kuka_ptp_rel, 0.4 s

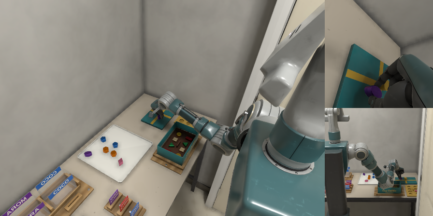R joints 11 31 14 82 5 -65 5, 512 -536 858, -13 -28 -95, 90 -43 0, 8, tips 15 30 125, 15 61 126, 6 44 65, -10 42 59, -22 41 53. Torso joints 787. Base. Camera 170 287 1628, 29 -72 -63, -92 -40 4

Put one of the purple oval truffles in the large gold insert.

PTP_REL {A1 -18.03, A2 4.45, A3 10.97, A4 9.13, A5 14.66, A6 4.87, A7 -9.51}
GRIP(0.0)
